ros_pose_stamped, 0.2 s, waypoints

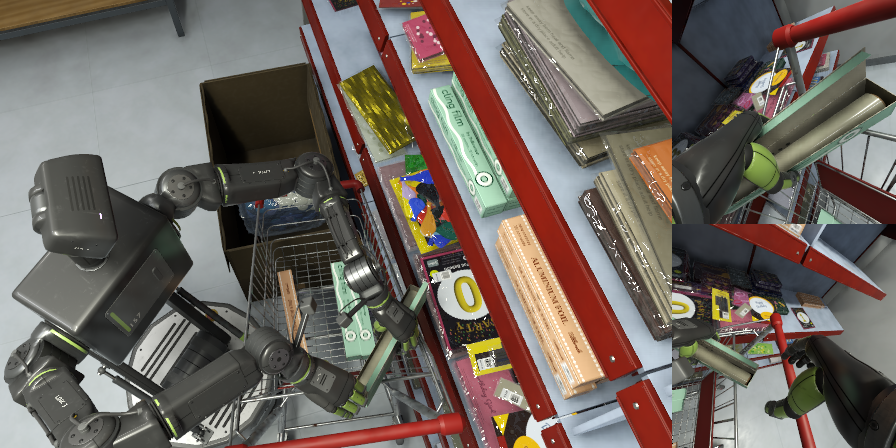R 546 40 1104, 2 11 -99, 100 4 2, 70, tips 15 4 125, 21 89 125, 4 89 125, -12 90 122, -27 92 108. L 586 216 912, 4 -16 -99, -100 5 -5, 40, tips 14 -14 124, 21 -69 125, 4 -69 125, -12 -68 122, -28 -66 109. Camera 683 -166 2256, -24 39 -89, 87 49 -2
right_pose: {position: {x: 0.5459, y: 0.0401, z: 1.1035}, orientation: {x: -0.690, y: -0.722, z: -0.047, w: 0.031}}
right_gripper: {position: 0.0701}
right_thumb: {thumb_x: 0.0150, thumb_y: 0.0043, thumb_z: 0.1247}
right_index: {index_x: 0.0210, index_y: 0.0894, index_z: 0.1254}
right_middle: {middle_x: 0.0041, middle_y: 0.0894, middle_z: 0.1254}
right_ring: {ring_x: -0.0125, ring_y: 0.0899, ring_z: 0.1217}
right_little: {little_x: -0.0272, little_y: 0.0920, little_z: 0.1082}
left_pose: {position: {x: 0.5859, y: 0.2164, z: 0.9120}, orientation: {x: 0.686, y: -0.723, z: 0.072, w: 0.042}}
left_gripper: {position: 0.0399}
left_thumb: {thumb_x: 0.0144, thumb_y: -0.0138, thumb_z: 0.1244}
left_index: {index_x: 0.0214, index_y: -0.0687, index_z: 0.1255}
left_middle: {middle_x: 0.0039, middle_y: -0.0686, middle_z: 0.1253}
left_ring: {ring_x: -0.0123, ring_y: -0.0676, ring_z: 0.1220}
left_little: {little_x: -0.0277, little_y: -0.0656, little_z: 0.1091}

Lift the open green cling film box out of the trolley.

right_pose: {position: {x: 0.5465, y: 0.0402, z: 1.1031}, orientation: {x: -0.690, y: -0.722, z: -0.046, w: 0.032}}
right_gripper: {position: 0.0704}
right_thumb: {thumb_x: 0.0152, thumb_y: 0.0036, thumb_z: 0.1245}
right_index: {index_x: 0.0210, index_y: 0.0899, index_z: 0.1256}
right_middle: {middle_x: 0.0040, middle_y: 0.0898, middle_z: 0.1254}
right_ring: {ring_x: -0.0125, ring_y: 0.0897, ring_z: 0.1217}
right_little: {little_x: -0.0271, little_y: 0.0921, little_z: 0.1085}
left_pose: {position: {x: 0.5856, y: 0.2160, z: 0.9104}, orientation: {x: 0.686, y: -0.723, z: 0.071, w: 0.043}}
left_gripper: {position: 0.0256}
left_thumb: {thumb_x: 0.0144, thumb_y: -0.0177, thumb_z: 0.1238}
left_index: {index_x: 0.0213, index_y: -0.0676, index_z: 0.1250}
left_middle: {middle_x: 0.0039, middle_y: -0.0675, middle_z: 0.1252}
left_ring: {ring_x: -0.0124, ring_y: -0.0668, ring_z: 0.1222}
left_little: {little_x: -0.0276, little_y: -0.0656, little_z: 0.1090}
